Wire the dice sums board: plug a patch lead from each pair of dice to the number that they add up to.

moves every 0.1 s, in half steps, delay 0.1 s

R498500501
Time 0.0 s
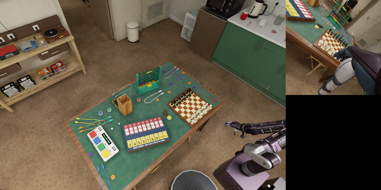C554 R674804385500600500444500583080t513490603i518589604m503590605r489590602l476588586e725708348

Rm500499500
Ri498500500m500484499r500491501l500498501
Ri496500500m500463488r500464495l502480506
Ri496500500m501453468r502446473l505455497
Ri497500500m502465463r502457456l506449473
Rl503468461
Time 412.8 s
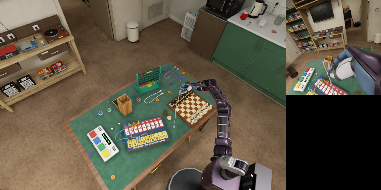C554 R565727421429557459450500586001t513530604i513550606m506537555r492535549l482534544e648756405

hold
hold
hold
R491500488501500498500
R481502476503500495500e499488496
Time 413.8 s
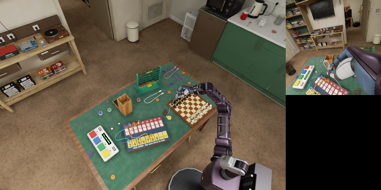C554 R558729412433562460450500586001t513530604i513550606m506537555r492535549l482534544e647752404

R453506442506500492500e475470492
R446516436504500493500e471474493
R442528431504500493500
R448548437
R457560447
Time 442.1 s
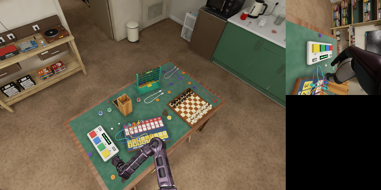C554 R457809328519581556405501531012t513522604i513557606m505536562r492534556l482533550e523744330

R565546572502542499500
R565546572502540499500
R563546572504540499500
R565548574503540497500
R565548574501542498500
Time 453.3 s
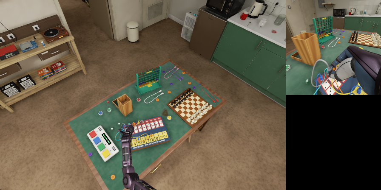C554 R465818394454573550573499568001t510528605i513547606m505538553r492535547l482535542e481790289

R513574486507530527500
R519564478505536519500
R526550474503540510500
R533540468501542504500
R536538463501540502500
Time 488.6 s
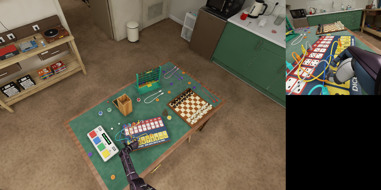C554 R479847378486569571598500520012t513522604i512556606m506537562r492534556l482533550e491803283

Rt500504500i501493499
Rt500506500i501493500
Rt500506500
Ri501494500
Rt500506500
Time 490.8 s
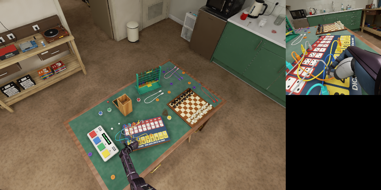C554 R480848378485568572598500520000t516531605i515541605m506538553r492535548l482534543e492802284

Rm500499503r500500502l500499502
hold
Rm500500503r500500502l501499502
R496522501
R499512502t497507498i500498499m500500503r500499502
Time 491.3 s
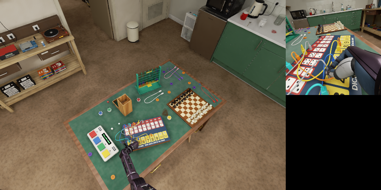C554 R480848378485568572598500520000t517530605i515540605m506537557r492535550l482533546e492802284

R500498500t496499499i498508501m500500504r500498503l500499502
R501478489t496493499i498516501m500500505l500499502
R503456479t496493499i497519501r500499503l500499502
R505430474i498514498
R506412478i499505499l500500501
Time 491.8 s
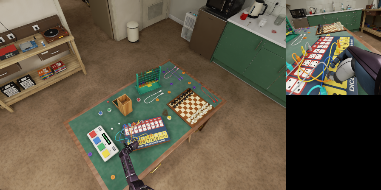C554 R480844376485569570598500520010t513524604i513555606m506537562r492533554l482532548e490804279

R505416486t500499500r500501501l500500501
R501432496i500498500
R500460500500500500500
R500482500i500499500l500501501
hold
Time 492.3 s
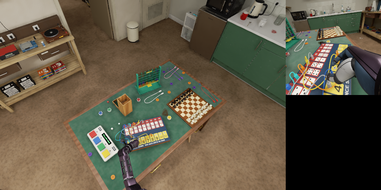C554 R480828374485570570598500520012t512522604i512557605m506537563r492534555l482532549e486803274

hold
hold
R502520493
R502544491
R502566493
R500570500
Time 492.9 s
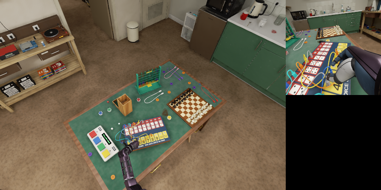C554 R481835373485569571598500520012t512522604i512557605m506537563r492534555l482533550e488804274

R499564511
R497550521
R496534524
R495522520
R497510511
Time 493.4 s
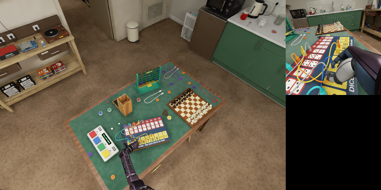C554 R480846377486569571598500520012t512522604i512557605m506537563r492534555l482533550e491804280

hold
hold
Rt500504500i500496500
hold
Rt500504500i500495500
Rt500504500i500495500
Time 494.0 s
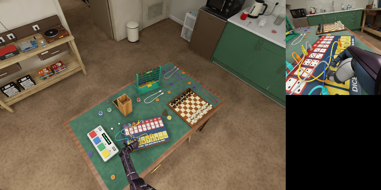C554 R480847378485569570598500520008t512524604i513554605m506537563r492534555l482533550e491803283

Ri500495500
Rt500504500i501495500
Rt500504500i501495500
Rt500504500i501495500
Rt500504500i500495500
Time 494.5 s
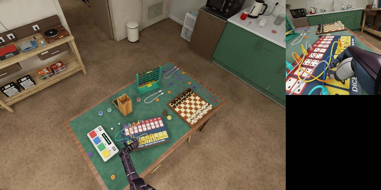C554 R480847378485569570598500520000t513529604i514547606m506537563r492534555l482533550e491803283

Rt500503499i500496499
Rt501510497i502489496m500500498r500500498l500500499
Rt502516494i503484493m500500497l501500498
Rr500500497
Rm500500497l501500498
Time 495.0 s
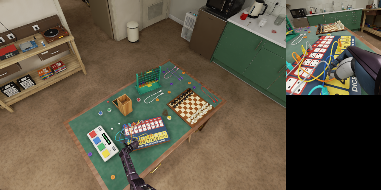C554 R480847378485569570598500520000t513531605i514544606m506537561r492534554l482533549e491803283

Rm500500497r500500498l500500498
Rr500500498l500500498
Rm500500497r500500498l500500498
hold
R499502498t502520492i504480491m500500498r500500498l500501498
R499508498t502521491i504479490m500500498r500500498
R499514498m500500498l500501498
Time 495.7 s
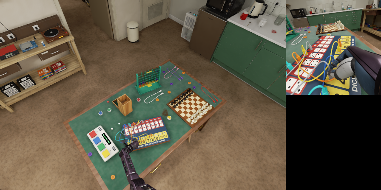C554 R480847378485569571598500520000t513531604i514544605m506537555r492534550l482533545e491803283

R499518498t501517494i503484493m500501498r499501499
R499524498t501511496i502490496m500501500l500501500
R499528498t500509497i501493497m500500502r500501501l500500501
R499526498
Rm500499503r500500502l500499502
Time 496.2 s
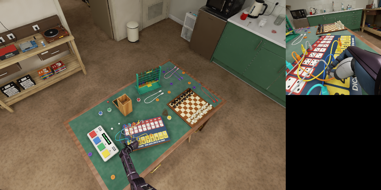C554 R480848378485568572598500520000t515531605i514543605m506538555r492535549l482534544e492803284

hold
R499518502
R498518501
hold
R498516501
R498508501
R501502502i501493498m500500501r500500501l501500501
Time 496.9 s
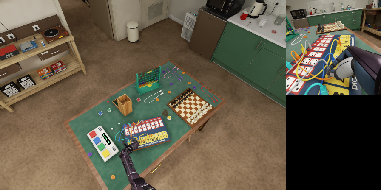C554 R480849378485568571598500520000t515531605i514543605m506537557r492535550l482534546e492803284

R501500502t498505498i500498499m500500502r500500502
Rt498497499i499506500m500500504r500499504l500500501
Rt499492500i499512500m500500504r500499504l500500501
Rt499491500i499513500l500500501
R501498498t499492501l500500501
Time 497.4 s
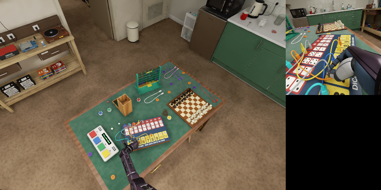C554 R480849378485569570598500520001t514528604i513548605m506537561r492534554l482534547e492803284

Rt499496500i499504500l500500501
Rt500499500i500501500l500500501
R501496496t500501500i500499500l500500501
R503478487e487504476
R506456476
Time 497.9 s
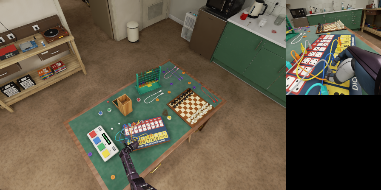C554 R480849378485569570598500520013t513521604i513557605m506537562r492533555l482534549e492803283

R505428472
R504414478l501500501
R501416489
R501432498
R500458500l500499501
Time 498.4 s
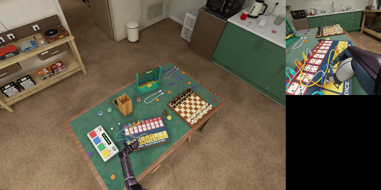C554 R481832374485570570598500520012t513522605i513556605m506537562r492533555l482534550e486803273

hold
hold
hold
R501492502498494492500
R499484504494488485500
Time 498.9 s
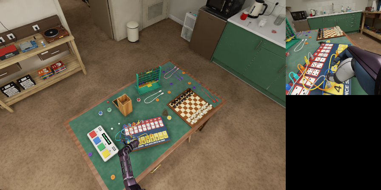C554 R481829374485570570598500520012t513522605i513556605m506537562r492533555l482533550e485802273

R498474509492480477500
R497470511491476473500
R497468513490474472500
R495468514488474472500
R495468514488474472500
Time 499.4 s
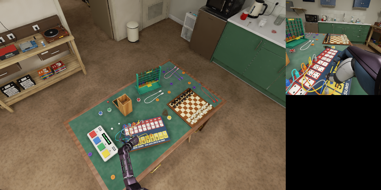C554 R480823376488577562591483538012t513522605i513556605m506537562r492533555l482533550e485802275

R497470513488474472500
R497470513490474470500
R497468513490474470500
R497468513488474472500
R495468514488472472500
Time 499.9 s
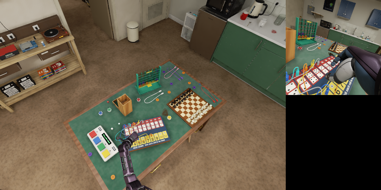C554 R479816380496585553575467558012t513522605i513556605m506537562r492533555l482533550e486801279

R495470512488472472500
R495468512490474470500
R497470511488474472500
R495468514488474472500
R497468513488474472500
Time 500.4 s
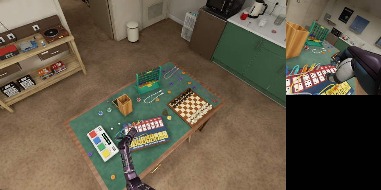C554 R478809383506590544551459576012t513522605i513556605m506537562r492533555l482533550e486799283

R495470514490474470500
R495470512490472470500
R495470512488472470500
R497468511488474472500
R497470511488474472500
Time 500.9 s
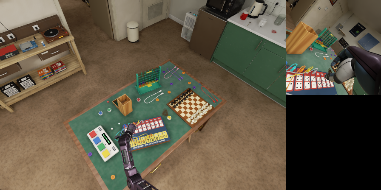C554 R477802387521590538519458589012t513522605i513556605m506537562r492533555l482533550e486795289

R497470511488474472500
R495470512488474472500
R495470512490474472500
R495472512490474472500
R497470511488474470500
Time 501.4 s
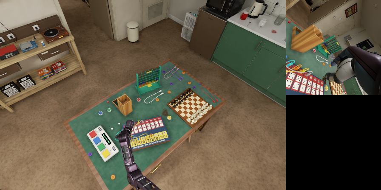C554 R477796390533588535493465593012t513522605i513556605m506537562r492533555l482533550e487792294

R497470511488474470500
R497470511488472470500
R495472512488472472500e497474521
R497470511488474472500e491468519
R496470509488474472500e485464514
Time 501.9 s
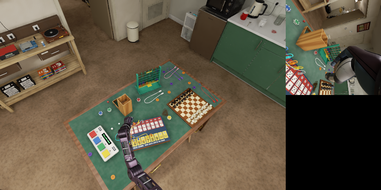C554 R476789393546581536465479592012t513522605i513556605m506537562r492533555l482533550e487787300

R496470509488474472500e490466515
R496470509490474472500e490466515
R498476509492478477500e489470511
R498480507493482481500e490474509
hold
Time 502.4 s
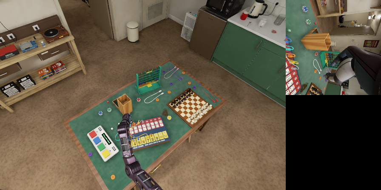C554 R475783396555573539445497584012t513522605i513556605m506537562r492533555l482533550e484779303

hold
R501498498500500500500
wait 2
R501500498
R501508498e501510502
R501520498e501522502
R501534496e500536500
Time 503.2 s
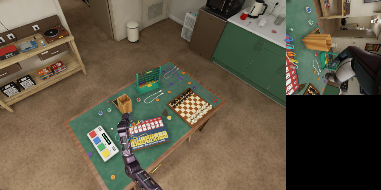C554 R475782397557572540443500582012t513522605i513556605m506537562r492533555l482533550e484777304

R501544498e502544499
R501554498e504552499
R501558498e504554499
R501554498e502552499
R501548496e500550500
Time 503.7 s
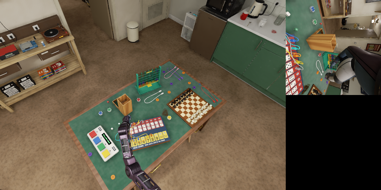C554 R475794397557572540443500582012t513522605i513556605m506537562r492533555l482533550e484788304

R501544496e501548502
R501544496e501548502
R501546498e501548502
R501550498e502550501
R501546498e502546501
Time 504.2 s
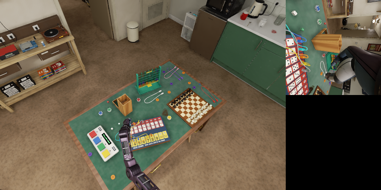C554 R475806396557572540443500582012t513522605i513556605m506537562r492533555l482533550e484800304

R501540498e501542502
R501542498e501544502
R501544498e501546502
R501546498e501546502
R501544498e501544502
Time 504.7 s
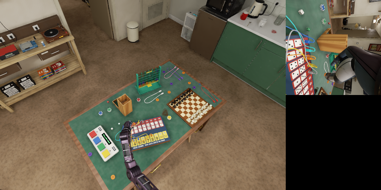C554 R475818397557572540443500582012t513522605i513556605m506537562r492533555l482533550e484813304

R501542498e501544502
R501540498e501544502
R501534498e499540504
R501524498e499530504
hold
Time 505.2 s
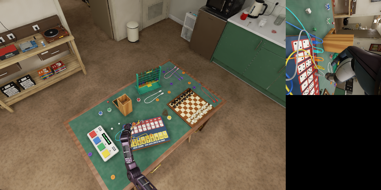C554 R475827397557572540443500582012t513522605i513556605m506537562r492533555l482533550e484822304

hold
hold
hold
hold
B497502500
B488508500
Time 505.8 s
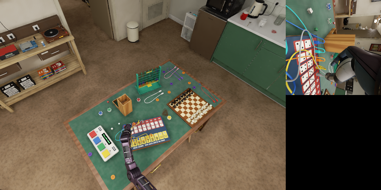C554 R475829397557572540443500582012t513522605i513556605m506537562r492533555l482533550e484824304

B474516500
B462524500
B455529500
B454530500
B457527500
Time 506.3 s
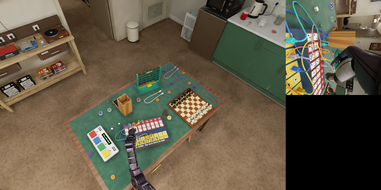C554 R488828381557572540443500582012t513522605i513556605m506537562r492533555l482533550e498824287

B467521500
B481512500
B493503500
B500495500
B501488500
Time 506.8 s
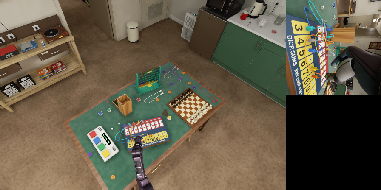C554 R497828371556572540443499582012t513522605i513556605m506537562r492533555l482533550e505824279

B500482500
B499477500
B499471500
B499465499
B498459499
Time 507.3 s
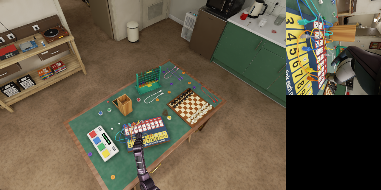C554 R500828380557572540443500582012t513522605i513556605m506537562r492533555l482533550e508824288

B498454499
B498451500
B498447500
B498443500
B498439499
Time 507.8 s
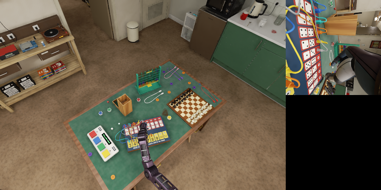C554 R508829403557572540443500582012t513522605i513556605m506537562r492533555l482533550e516824310

B498436499
B498434499
B498432500
R499498496 B498431500
B498431499
